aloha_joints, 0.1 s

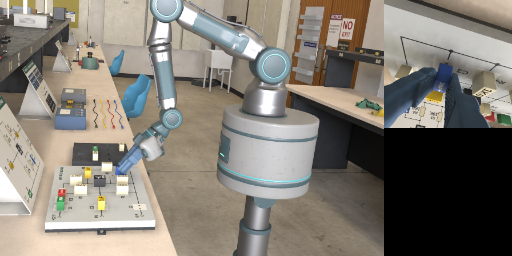R joints 1 61 132 -7 -52 -1, 516 15 63, 63 8 -78, -11 99 2, 18. Torso joints 422. Base. Camera 498 1468 597, -14 -96 -24, -99 12 9
[0.017, 1.064, 2.304, -0.120, -0.910, -0.015, 0.21, 0.422, 0.000, 0.000, 0.000]

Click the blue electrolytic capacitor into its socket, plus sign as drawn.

[0.016, 1.096, 2.281, -0.116, -0.913, -0.016, 0.00, 0.422, 0.000, 0.000, 0.000]
